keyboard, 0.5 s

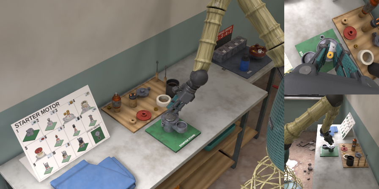R 151 1215 1411, -51 86 -1, -2 0 100, 20. Camera 1358, 0 62 78, 100 0 0

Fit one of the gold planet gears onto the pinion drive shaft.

> f10 x6
